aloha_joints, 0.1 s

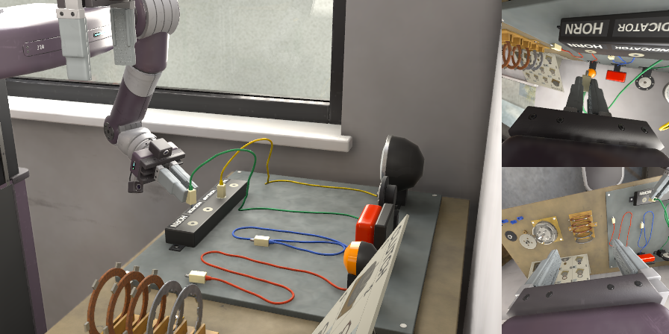R joints 9 8 15 122 0 35 -9, 356 -236 393, 0 0 -100, 0 100 0, 94. L joints -26 72 79 63 0 -102 0, 313 65 94, 83 -41 -37, 44 90 1, 14. Torso joints 937. Base. Camera 801 -902 531, -33 88 -34, 94 34 -1
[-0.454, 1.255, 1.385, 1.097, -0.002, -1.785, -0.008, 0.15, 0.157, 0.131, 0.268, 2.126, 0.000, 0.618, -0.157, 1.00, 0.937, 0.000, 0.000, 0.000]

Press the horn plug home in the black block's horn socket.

[-0.455, 1.266, 1.381, 1.088, 0.000, -1.783, -0.008, 0.00, 0.157, 0.131, 0.268, 2.126, 0.000, 0.618, -0.157, 1.00, 0.937, 0.000, 0.000, 0.000]
